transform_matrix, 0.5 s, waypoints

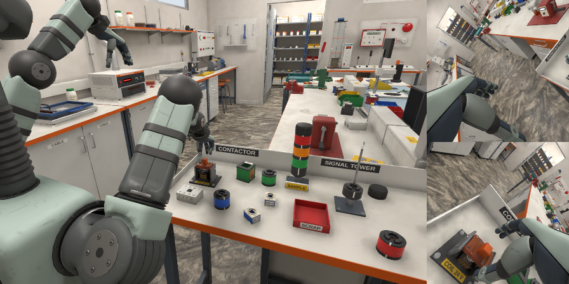R 626 -59 111, 0 0 -100, 100 8 0, 70, tips 12 -2 104, 20 81 106, 5 81 105, -8 34 55. L 525 201 462, 0 0 -100, -100 0 0, 81, tips 13 10 103, 18 -89 104, 3 -89 105, -11 -90 102. Base. Camera -110 -464 521, 83 41 -39, 43 -90 -3
right matrix: -0.078 0.997 0.001 0.626 0.997 0.078 0.004 -0.059 0.004 0.002 -1.000 0.111; gripper: 0.070; thumb: 0.012 -0.002 0.104; index: 0.020 0.081 0.106; middle: 0.005 0.081 0.105; ring: -0.008 0.034 0.055
left matrix: -0.001 -1.000 -0.002 0.525 -1.000 0.001 0.000 0.201 0.000 0.002 -1.000 0.462; gripper: 0.081; thumb: 0.013 0.010 0.103; index: 0.018 -0.089 0.104; middle: 0.003 -0.089 0.105; ring: -0.011 -0.090 0.102
base: 0.000 0.000 0.000

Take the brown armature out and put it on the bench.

right matrix: -0.076 0.997 0.003 0.625 0.997 0.076 0.012 -0.059 0.012 0.004 -1.000 0.086; gripper: 0.055; thumb: 0.012 0.007 0.104; index: 0.020 0.073 0.106; middle: 0.005 0.072 0.105
left matrix: 0.000 -1.000 -0.001 0.525 -1.000 0.000 0.000 0.201 0.000 0.001 -1.000 0.462
base: 0.000 0.000 0.001
